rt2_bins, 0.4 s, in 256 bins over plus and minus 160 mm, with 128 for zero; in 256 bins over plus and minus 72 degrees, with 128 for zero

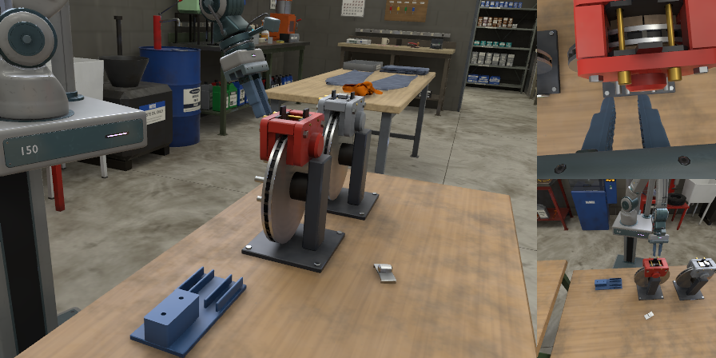R 487 263 1018, 42 12 -90, 28 -96 0, 22. Base. Camera 1093 -480 1195, -58 75 -32, 78 63 5

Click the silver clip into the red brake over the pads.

0 101 120 184 128 128 128 205 128 128 128
